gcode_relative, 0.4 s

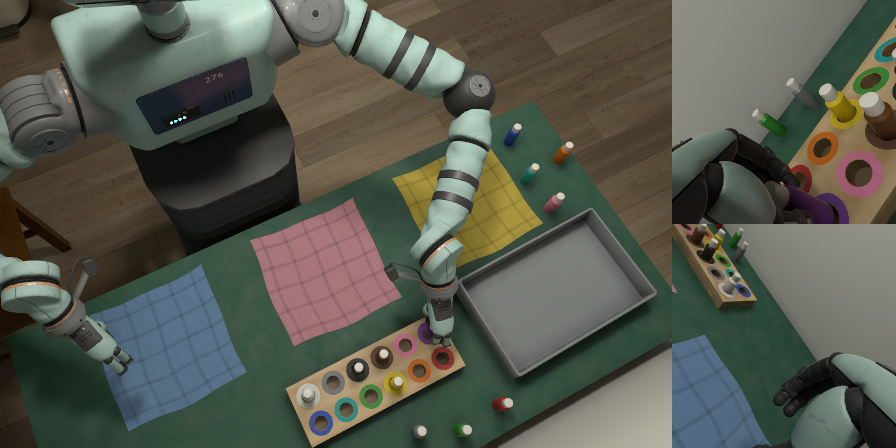R 385 -306 172, 0 0 -100, 97 26 0, 36, tips 13 15 104, 18 64 105, 3 64 105. L 590 224 88, 1 0 -100, -99 17 -1, 18, tips 12 -24 104, 18 -54 105, 3 -55 105. Base. Camera 682 -45 1152, -32 17 -93, 45 89 1

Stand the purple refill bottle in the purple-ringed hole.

T1 G91 G1 X0.0 Y0.0 Z0.0 A0.0 B0.0 C0.0 S36.7
T2 G91 G1 X-0.1 Y1.4 Z-13.4 A-0.2 B-0.4 C0.0 S2.5
